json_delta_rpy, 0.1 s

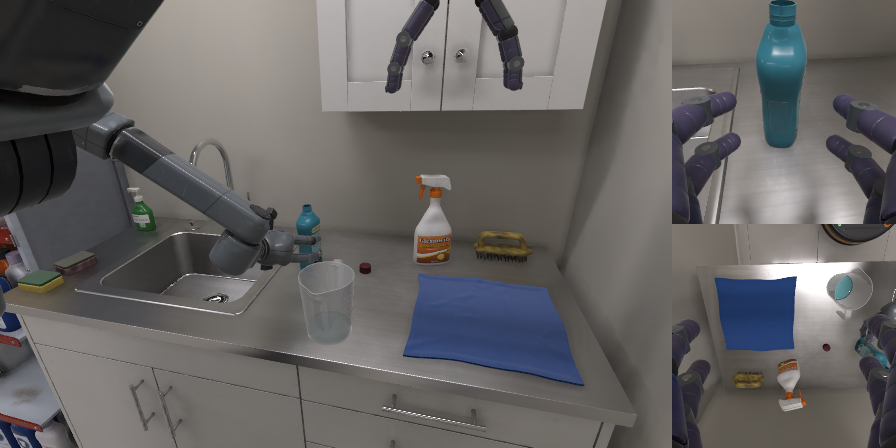R 523 -564 523, 0 0 -100, 0 100 0, 151, tips 22 -87 176, 22 87 176, -22 87 176, -22 -87 176. L 715 -200 113, 92 -12 -38, -13 -99 0, 89, tips 22 54 176, 22 -54 176, -22 -54 176, -22 54 176. Camera -102 -555 548, 88 26 -40, 27 -96 -4

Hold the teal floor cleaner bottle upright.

{"left": {"position": {"x": 12.0, "y": -1.0, "z": -3.4}, "grip": 0.53, "thumb": {"thumb_x": 0.0, "thumb_y": -2.0, "thumb_z": 0.8}, "index": {"index_x": 0.0, "index_y": 1.2, "index_z": 0.0}, "middle": {"middle_x": 0.0, "middle_y": 1.2, "middle_z": 0.0}, "ring": {"ring_x": 0.0, "ring_y": -1.2, "ring_z": 0.0}}}
